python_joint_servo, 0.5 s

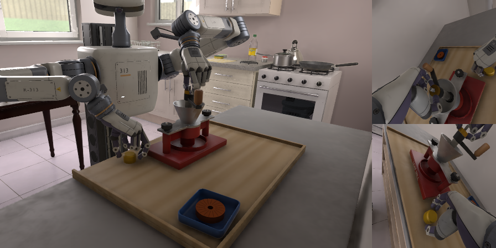R joints 99 78 -96 135 88 -54 9, 409 -211 867, 0 0 -100, 65 76 0, 45, tips 15 16 124, 24 77 125, 6 77 125, -10 40 66, -22 39 60. L joints 121 25 -91 112 87 -74 66, 466 -27 1027, 0 0 -100, -90 43 0, 13, tips 18 -27 107, 18 -65 108, 6 -45 63, -10 -43 56, -22 -42 51. Torso joints 545. Base. Camera 1004 -589 1210, -66 67 -34, 70 71 3
right.servo_j([1.726, 1.369, -1.675, 2.352, 1.532, -0.944, 0.149])
right.gripper.move(0.045)
right.move_thumb(0.015, 0.016, 0.124)
right.move_index(0.024, 0.077, 0.125)
right.move_middle(0.006, 0.077, 0.125)
right.move_ring(-0.010, 0.040, 0.066)
right.move_little(-0.022, 0.039, 0.060)
left.servo_j([2.112, 0.435, -1.592, 1.951, 1.518, -1.285, 1.147])
left.gripper.move(0.013)
left.move_thumb(0.018, -0.027, 0.107)
left.move_index(0.018, -0.065, 0.108)
left.move_middle(0.006, -0.045, 0.063)
left.move_ring(-0.010, -0.043, 0.056)
left.move_little(-0.022, -0.042, 0.051)
torso.move(0.545)
base.move(0.000, 0.000, 0.000)

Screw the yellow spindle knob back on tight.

right.servo_j([1.712, 1.371, -1.683, 2.355, 1.513, -0.930, 0.152])
right.gripper.move(0.015)
right.move_thumb(0.016, 0.034, 0.122)
right.move_index(0.023, 0.065, 0.125)
right.move_middle(0.006, 0.066, 0.123)
right.move_ring(-0.010, 0.040, 0.063)
right.move_little(-0.022, 0.039, 0.058)
left.servo_j([2.118, 0.434, -1.585, 1.941, 1.529, -1.291, 1.138])
left.gripper.move(0.027)
left.move_thumb(0.016, -0.018, 0.106)
left.move_index(0.016, -0.075, 0.108)
left.move_middle(0.006, -0.043, 0.070)
left.move_ring(-0.010, -0.041, 0.060)
left.move_little(-0.022, -0.041, 0.054)
